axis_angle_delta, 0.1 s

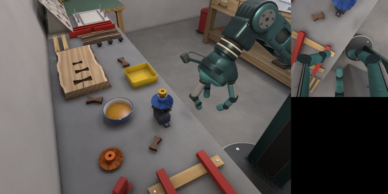R 447 -189 1041, 0 0 -100, -98 18 0, 49, tips 0 -33 153, 28 16 153, -29 16 153. Base. Camera 808 29 1430, -39 -61 -68, -82 57 -4

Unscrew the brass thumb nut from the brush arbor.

position: 0.0 0.0 0.0; rotation: -0.31 -0.61 0.73 0.1; gripper: 5.0; thumb: 0.0 0.0 0.0; index: 0.0 0.1 0.0; middle: 0.0 0.1 0.0
base: 0.2 0.0 -0.2
